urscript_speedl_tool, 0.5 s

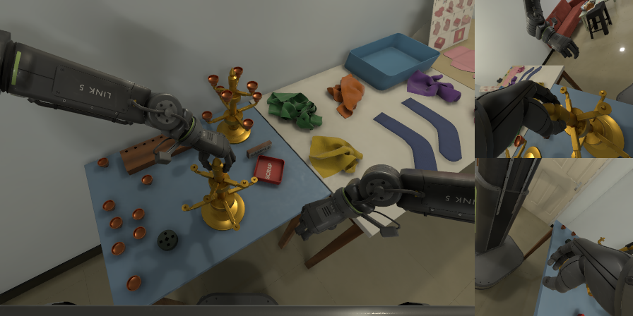R 180 548 167, 0 100 0, -97 0 -26, 20, tips 13 23 105, 20 56 105, 5 56 106, -8 34 55, -18 33 50. L -49 464 303, 0 100 0, -100 0 -2, 25, tips 13 -20 105, 21 -57 106, 6 -57 106, -8 -34 56, -18 -33 50. Base. Head 0 54. Camera 730, 0 81 58, 100 0 0

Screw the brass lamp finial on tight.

speedl(in_tool([0.000, 0.000, 0.000, 0.00, 0.00, 0.00]), a=5) # right
rq_move(189) # right
set_thumb([0.000, 0.000, 0.000]) # right
set_index([0.000, 0.000, 0.000]) # right
set_middle([0.000, 0.000, 0.000]) # right
set_ring([0.000, 0.000, 0.000]) # right
set_little([0.000, 0.000, 0.000]) # right
speedl(in_tool([0.002, -0.002, 0.001, 0.00, 0.00, 0.74]), a=5) # left
rq_move(233) # left
set_thumb([0.004, -0.042, -0.014]) # left
set_index([-0.002, 0.020, -0.008]) # left
set_middle([-0.001, 0.021, -0.008]) # left
set_ring([0.000, 0.000, -0.007]) # left
set_little([0.001, 0.000, -0.005]) # left
set_base([0.000, 0.000, 0.000])
set_head([0.00, 0.00])
